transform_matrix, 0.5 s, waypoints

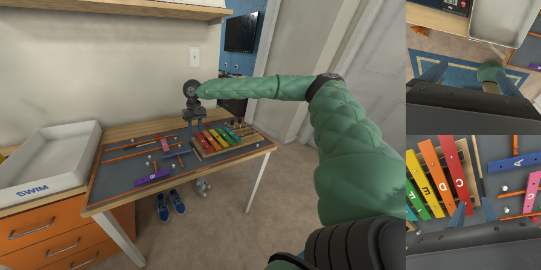R 701 -240 847, -7 -1 -100, 0 100 -1, 38. L 590 485 1071, 0 0 -100, 0 -100 0, 110. Base. Head -24 34. Camera 141 -34 1226, 76 -34 -56, -40 -92 0
right matrix: -0.997 0.003 -0.072 0.701 0.003 1.000 -0.005 -0.240 0.072 -0.006 -0.997 0.847; gripper: 0.038
left matrix: 1.000 0.000 -0.002 0.590 0.000 -1.000 0.000 0.485 -0.002 0.000 -1.000 1.071; gripper: 0.110
base: 0.000 0.000 0.000
head: -0.414 0.590

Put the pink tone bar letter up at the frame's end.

right matrix: -0.992 0.003 -0.124 0.741 0.004 1.000 -0.004 -0.077 0.124 -0.004 -0.992 0.824
left matrix: 1.000 0.000 -0.001 0.590 0.000 -1.000 0.000 0.485 -0.001 0.000 -1.000 1.070
